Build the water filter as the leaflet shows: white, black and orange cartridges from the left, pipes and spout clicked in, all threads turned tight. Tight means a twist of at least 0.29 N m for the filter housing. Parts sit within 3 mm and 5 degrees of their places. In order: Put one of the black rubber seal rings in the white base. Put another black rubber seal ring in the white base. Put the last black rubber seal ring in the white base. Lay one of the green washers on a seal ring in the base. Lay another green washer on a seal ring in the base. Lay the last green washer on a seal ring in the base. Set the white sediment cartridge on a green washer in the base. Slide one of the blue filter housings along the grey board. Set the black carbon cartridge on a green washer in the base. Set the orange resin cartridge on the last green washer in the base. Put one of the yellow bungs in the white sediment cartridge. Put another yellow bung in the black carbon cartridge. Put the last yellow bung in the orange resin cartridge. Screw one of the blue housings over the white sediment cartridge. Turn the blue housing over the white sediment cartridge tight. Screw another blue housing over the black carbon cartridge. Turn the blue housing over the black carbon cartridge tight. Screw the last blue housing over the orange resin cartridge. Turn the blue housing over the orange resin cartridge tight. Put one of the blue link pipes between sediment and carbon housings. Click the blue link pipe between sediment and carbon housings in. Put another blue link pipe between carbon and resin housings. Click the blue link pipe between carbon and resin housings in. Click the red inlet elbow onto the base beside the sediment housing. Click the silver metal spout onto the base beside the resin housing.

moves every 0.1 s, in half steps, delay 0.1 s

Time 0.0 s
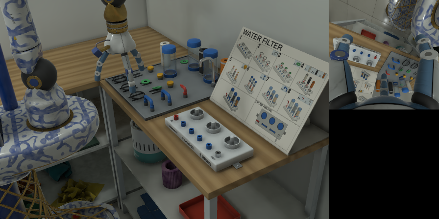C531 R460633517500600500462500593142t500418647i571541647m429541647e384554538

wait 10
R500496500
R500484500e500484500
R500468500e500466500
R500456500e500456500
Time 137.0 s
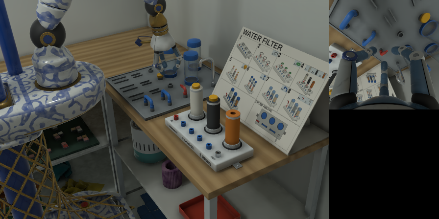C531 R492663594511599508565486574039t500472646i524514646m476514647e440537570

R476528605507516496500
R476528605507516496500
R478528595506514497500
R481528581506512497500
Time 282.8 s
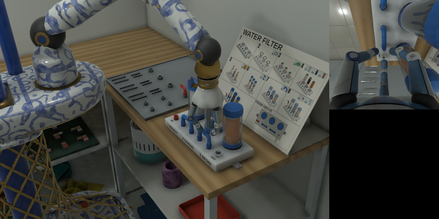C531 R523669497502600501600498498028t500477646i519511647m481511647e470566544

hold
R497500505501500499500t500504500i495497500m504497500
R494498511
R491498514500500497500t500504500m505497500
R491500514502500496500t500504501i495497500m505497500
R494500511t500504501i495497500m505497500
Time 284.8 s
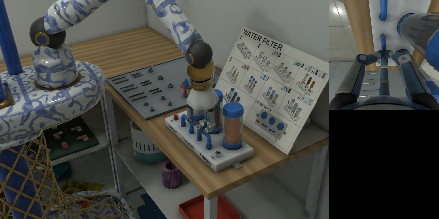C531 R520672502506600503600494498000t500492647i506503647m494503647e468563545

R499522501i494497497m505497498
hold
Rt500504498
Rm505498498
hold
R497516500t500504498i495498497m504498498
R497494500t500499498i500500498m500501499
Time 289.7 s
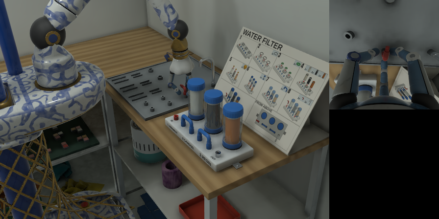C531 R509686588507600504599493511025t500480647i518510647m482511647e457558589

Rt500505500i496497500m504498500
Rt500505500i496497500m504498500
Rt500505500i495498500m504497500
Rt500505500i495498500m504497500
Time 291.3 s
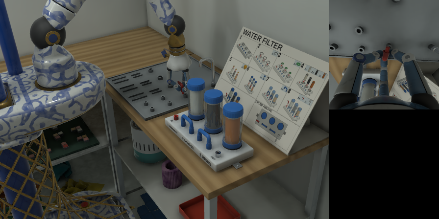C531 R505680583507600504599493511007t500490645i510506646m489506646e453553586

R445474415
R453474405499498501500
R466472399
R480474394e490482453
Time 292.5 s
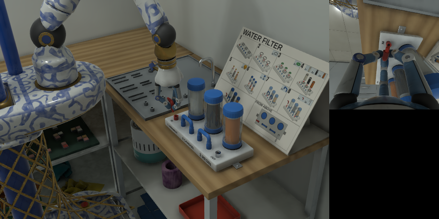C531 R496671537506600502599494512007t500490645i510506646m489506646e451544561

hold
Rt500510495i486491491m515494492
hold
hold
R505506509497496503500
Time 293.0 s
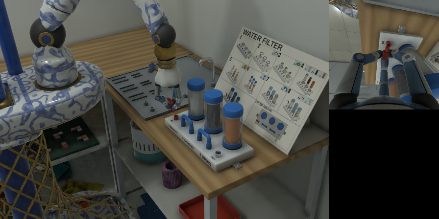C531 R496671537506600502599494512007t500490645i510505646m489506646e451544561

R512512516494494503500
R512516519494494503500
R509516516494494503500
R505516509
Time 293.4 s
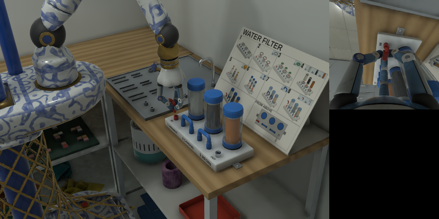C531 R498673540504600499599496516007t500490645i511505646m489506646e453546564

R503516506
R500516500
R500516500
R500516500
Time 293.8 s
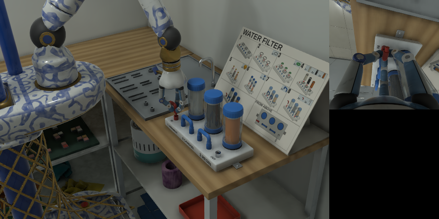C531 R498677541503600497598497517007t500490645i511505646m489506646e456548566

R500514500
R500508500
hold
hold
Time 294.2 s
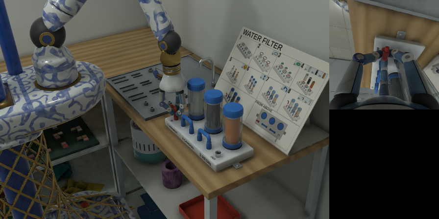C531 R499680541503600497598497517007t500489645i511505646m489506646e457550565

R500506500
R500510500
R499514501
R499518501
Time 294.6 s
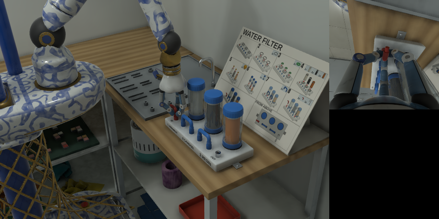C531 R499680541504600497598497517007t500490645i511505646m490506645e458550565

Rt500508496i488492493m512494493
Rt500505498i492496496m506496497
Rt500503499i494497498m505497498
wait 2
R500508500
R500502500
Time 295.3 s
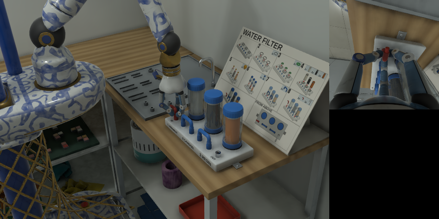C531 R498680541504600497598497517008t500489645i511506646m489507645e458550564

R501498501
R500494500
hold
R500496500t500505497i493496495m507496496
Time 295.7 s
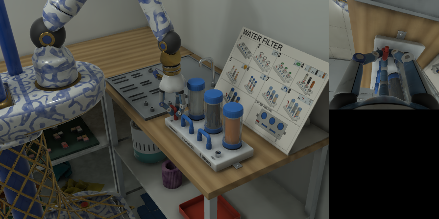C531 R499680541503600497598497517008t500489646i511506647m489506646e457550565

Rt500506497i491496495m508496496
Rt500507497m509495495
Rt500505497i493496496m507496496
Rt500502499i498499499m502499499
R500494500t500499500i501500500m499500500
Rt500498500i501501500m499501500
R499494501t500498500i502501500m498501500
R500484500t500498500i502501500m498502500
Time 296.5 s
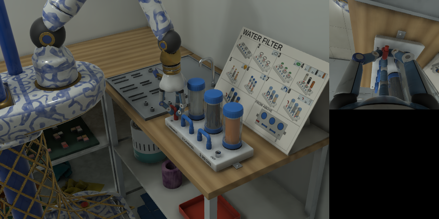C531 R499679541503600497598497517011t500487646i512506647m488507646e457550565

R500472500t500495500i505503500m495503500
R500462500t500495500i505503499m496502500
R499458499t500495500
R500466500i502501500
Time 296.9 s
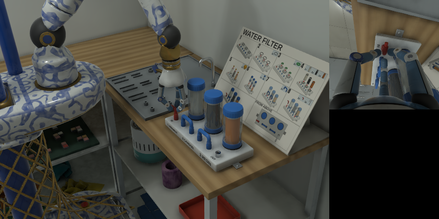C531 R499674541504600497598497517020t500483646i516509646m484509646e453547566

R500476500
R501488501i499500500
R500496500i499500500
hold
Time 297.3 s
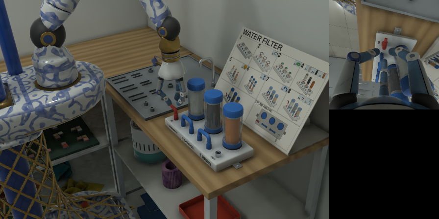C531 R498668541504600497598497517024t500480646i518510646m483509646e450544566

hold
hold
R501472499500492500500t500494500i505503500m494504500
R501442499500484500500t500493500i506503500
R500418503501476501500
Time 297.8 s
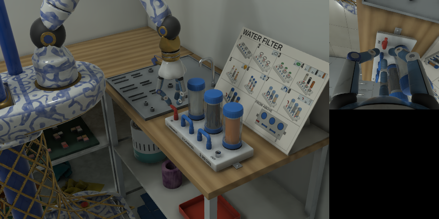C531 R499666541504600497598497519025t500479646i518510646m482510646e448543566

R507406510501470501500
R522414534501466501500
R538434560501466501500
R551458581501466501500
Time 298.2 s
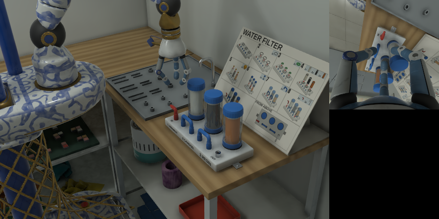C531 R500648544504600499592497539037t500473646i523513646m477513646e438536565

R556472589501468501500
R557478591503470500500e524520532
R557482591503470500500
R556492589504468499500
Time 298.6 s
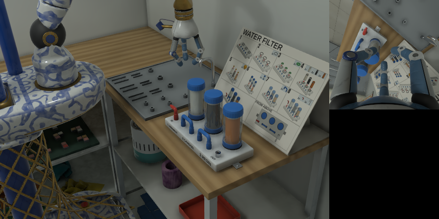C531 R512640562503600501580497560037t500473646i523513646m477513646e440538571

R556504589504468499500
R555516591503470497500
R553528589503470497500
R555532588503470497500
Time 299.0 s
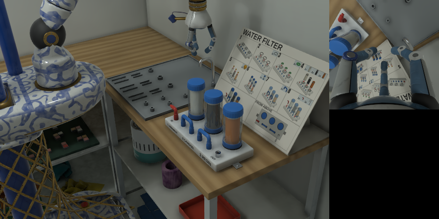C531 R524640582502600503564496577037t500473646i523513646m477513646e448545577

R555534585503470497500
R548532578503470497500
R539532562503474497500
R526530541503486497500
